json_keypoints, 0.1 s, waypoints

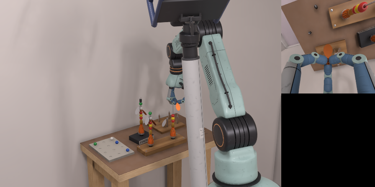R 497 -170 139, 0 0 -100, 72 69 0, 4, tips 0 -10 132, 9 5 132, -9 5 132. Base. Camera -991 1041 937, 77 -53 -36, -57 -82 -2
{"arm": {"points": [496.2, -170.0, 259.5, 487.7, -178.5, 139.4, 505.4, -161.6, 139.5], "thumb": [0.0, -10.3, 131.8], "index": [8.9, 4.9, 132.2], "middle": [-9.0, 4.8, 132.0]}, "base": [0.0, 0.0, 0.000]}

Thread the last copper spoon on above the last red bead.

{"arm": {"points": [487.5, -160.3, 269.8, 481.8, -168.5, 149.8, 492.8, -151.8, 149.8], "thumb": [0.0, -8.8, 130.5], "index": [5.9, 3.8, 130.0], "middle": [-5.9, 3.5, 129.9]}, "base": [-0.4, -0.3, 0.000]}
